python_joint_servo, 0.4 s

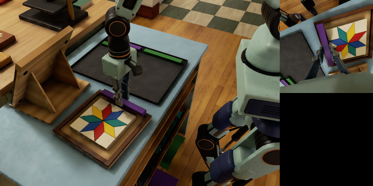R joints -8 37 5 116 -6 27 38, 454 92 70, 0 1 -100, 36 93 0, 23. Torso joints 405. Base. Camera 253 678 689, 17 -70 -70, -97 -23 0
arm.servo_j([-0.131, 0.652, 0.094, 2.022, -0.113, 0.473, 0.670])
arm.gripper.move(0.023)
torso.move(0.405)
base.move(0.000, 0.000, 0.000)

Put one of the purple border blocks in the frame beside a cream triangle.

arm.servo_j([-0.130, 0.666, 0.091, 2.020, -0.115, 0.460, 0.668])
arm.gripper.move(0.018)
